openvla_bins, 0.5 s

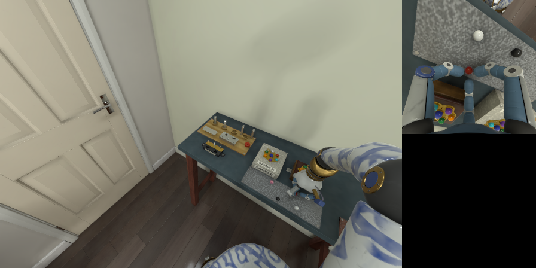R 427 262 640, 0 73 69, -78 -43 45, 22, tips 0 -19 133, 16 10 132, -16 9 132. Base. Camera 647, 0 -73 -69

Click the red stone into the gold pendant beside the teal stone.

128 135 134 128 128 128 19 128 134 128 124 126 128 132 126 128 128 128 128
